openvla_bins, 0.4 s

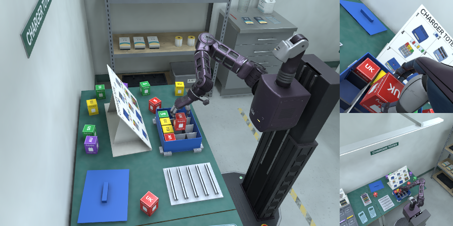R 51 16 1288, -9 76 64, -98 6 -21, 46, tips 13 9 104, 20 68 105, 5 68 105, -8 35 47, -18 35 43. Base. Camera 998, 6 -76 -65

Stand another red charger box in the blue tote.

127 141 138 128 128 128 99 128 128 128 128 128 128 128 128 128 128 128 128 128 128 128 128 128 128
